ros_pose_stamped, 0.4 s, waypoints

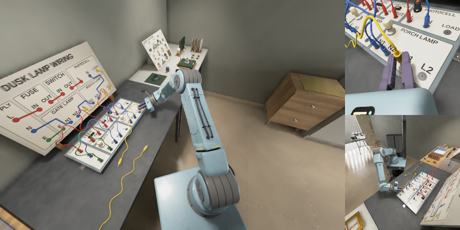R 639 232 75, -9 94 -33, 100 10 0, 11. Base. Camera 15 165 677, 63 -17 -76, -26 -97 0
pose: {position: {x: 0.6387, y: 0.2325, z: 0.0755}, orientation: {x: -0.549, y: -0.605, z: -0.386, w: 0.428}}
gripper: {position: 0.0115}
base: {forward: 0.0000, left: 0.0000, turn_left: 0.000}

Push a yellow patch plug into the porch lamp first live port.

pose: {position: {x: 0.6388, y: 0.2355, z: 0.0715}, orientation: {x: -0.549, y: -0.604, z: -0.387, w: 0.428}}
gripper: {position: 0.0000}
base: {forward: -0.0002, left: -0.0001, turn_left: 0.000}
